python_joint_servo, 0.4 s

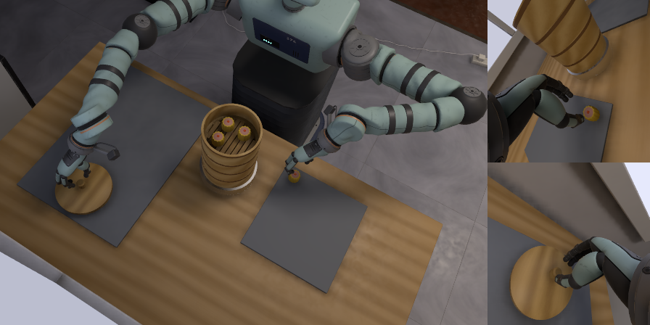R joints 113 41 -91 38 -120 73 -151, 800 -244 889, 0 1 -100, 93 -37 0, 28, tips 12 19 104, 18 60 106, 4 59 105. L joints 93 104 -66 137 105 -58 43, 460 229 897, 0 0 -100, -81 58 0, 38, tips 13 -14 104, 17 -65 105, 3 -65 105. Torso joints 110. Base. Camera 1006 289 1916, -41 -17 -89, -50 86 7
right.servo_j([1.967, 0.722, -1.585, 0.667, -2.089, 1.274, -2.642])
right.gripper.move(0.028)
right.move_thumb(0.012, 0.019, 0.104)
right.move_index(0.018, 0.060, 0.106)
right.move_middle(0.004, 0.059, 0.105)
left.servo_j([1.631, 1.814, -1.152, 2.395, 1.828, -1.009, 0.750])
left.gripper.move(0.038)
left.move_thumb(0.013, -0.014, 0.104)
left.move_index(0.017, -0.065, 0.105)
left.move_middle(0.003, -0.065, 0.105)
torso.move(0.110)
base.move(0.000, 0.000, 0.000)

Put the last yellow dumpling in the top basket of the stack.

right.servo_j([1.967, 0.723, -1.585, 0.669, -2.090, 1.274, -2.640])
right.move_middle(0.004, 0.060, 0.105)
left.servo_j([1.532, 1.789, -1.194, 2.416, 1.636, -0.918, 0.800])
left.move_thumb(0.012, -0.015, 0.104)
left.move_index(0.017, -0.064, 0.105)
